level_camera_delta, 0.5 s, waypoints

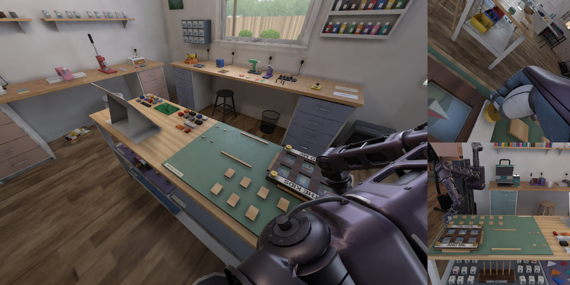R 443 506 241, 1 100 0, 75 -1 -67, 0, tips 24 49 95, 16 48 104, 3 47 103, -8 36 47, -18 35 43. Base. Camera 563, 0 65 76, 100 1 0

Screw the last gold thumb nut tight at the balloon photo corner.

R494500502501499501500t491491504i502493499m502495499r499501498l500501498 B500500500
